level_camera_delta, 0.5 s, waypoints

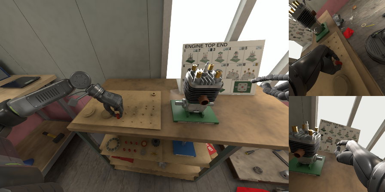R 359 230 232, -32 82 47, 30 -38 87, 0, tips 33 78 94, 29 110 121, 5 40 64, -10 38 59, -22 37 55. L -164 374 313, 0 100 0, -99 0 11, 3, tips 15 -33 124, 17 -59 125, 6 -44 66, -10 -42 57, -21 -40 53. Base. Head 25 30. Camera 410, -5 64 77, 100 8 0

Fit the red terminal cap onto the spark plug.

R500500500t500501501i500500500m500500501r500499500l500500500 L539445503501485500497t503483495i502516494m500500498r500500499l500500500 B500500500
